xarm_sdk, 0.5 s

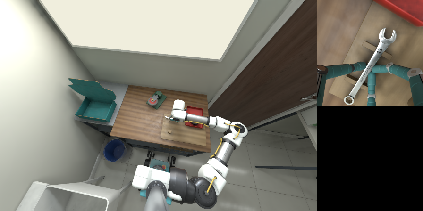R 504 -44 26, 6 0 -100, -100 -3 -6, 9, tips 0 -15 199, 5 7 197, -6 7 197. Camera 106 9 970, 47 11 -87, 23 -97 0
arm.set_servo_cartesian([503.8, -44.3, 26.4, -176.5, 0.1, -88.3])
arm.set_gripper_position(46)
arm.move_thumb(0.0, -14.9, 199.2)
arm.move_index(4.9, 7.3, 197.3)
arm.move_middle(-6.4, 7.3, 196.9)

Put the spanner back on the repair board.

arm.set_servo_cartesian([503.9, -44.3, 26.6, -176.5, 0.1, -88.3])
arm.set_gripper_position(82)
arm.move_thumb(0.0, -18.4, 199.0)
arm.move_index(8.8, 9.1, 197.7)
arm.move_middle(-10.4, 9.1, 197.2)
